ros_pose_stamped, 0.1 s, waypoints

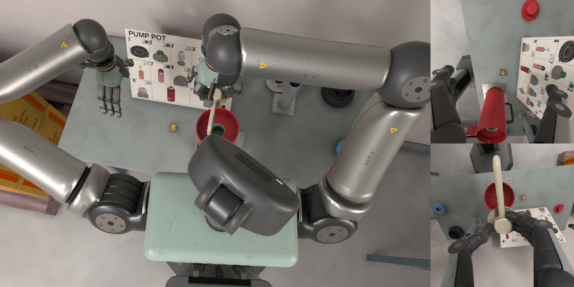R 365 25 497, 1 3 -100, 14 99 3, 29, tips 0 -25 145, 23 14 144, 0 22 146, -23 78 145. L 447 326 334, 1 0 -100, 98 -22 1, 126, tips 0 87 137, 23 -86 139, 0 -86 139, -23 -86 139. Base. Camera 0 15 1225, 30 1 -95, 5 -100 0
right_pose: {position: {x: 0.3647, y: 0.0250, z: 0.4974}, orientation: {x: 0.072, y: 0.997, z: 0.014, w: 0.002}}
right_gripper: {position: 0.0293}
right_thumb: {thumb_x: 0.0000, thumb_y: -0.0248, thumb_z: 0.1449}
right_index: {index_x: 0.0230, index_y: 0.0136, index_z: 0.1438}
right_middle: {middle_x: 0.0000, middle_y: 0.0221, middle_z: 0.1459}
right_ring: {ring_x: -0.0230, ring_y: 0.0780, ring_z: 0.1448}
left_pose: {position: {x: 0.4472, y: 0.3261, z: 0.3341}, orientation: {x: 0.781, y: 0.625, z: 0.004, w: 0.005}}
left_gripper: {position: 0.1261}
left_thumb: {thumb_x: 0.0000, thumb_y: 0.0873, thumb_z: 0.1372}
left_index: {index_x: 0.0230, index_y: -0.0865, index_z: 0.1393}
left_middle: {middle_x: 0.0000, middle_y: -0.0861, middle_z: 0.1392}
left_ring: {ring_x: -0.0230, ring_y: -0.0864, ring_z: 0.1389}
base: {forward: 0.0000, left: 0.0000, turn_left: 0.000}

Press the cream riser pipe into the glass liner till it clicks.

right_pose: {position: {x: 0.3649, y: 0.0249, z: 0.4976}, orientation: {x: 0.073, y: 0.997, z: 0.009, w: 0.002}}
right_gripper: {position: 0.0143}
right_thumb: {thumb_x: 0.0000, thumb_y: 0.0077, thumb_z: 0.1279}
right_index: {index_x: 0.0230, index_y: -0.0033, index_z: 0.1356}
right_middle: {middle_x: 0.0000, middle_y: -0.0045, middle_z: 0.1347}
right_ring: {ring_x: -0.0230, ring_y: 0.0784, ring_z: 0.1446}
left_pose: {position: {x: 0.4473, y: 0.3258, z: 0.3341}, orientation: {x: 0.784, y: 0.620, z: 0.003, w: 0.008}}
left_thumb: {thumb_x: 0.0000, thumb_y: 0.0882, thumb_z: 0.1373}
left_index: {index_x: 0.0230, index_y: -0.0869, index_z: 0.1388}
left_middle: {middle_x: 0.0000, middle_y: -0.0860, middle_z: 0.1389}
left_ring: {ring_x: -0.0230, ring_y: -0.0870, ring_z: 0.1385}
base: {forward: -0.0007, left: 0.0007, turn_left: 0.000}
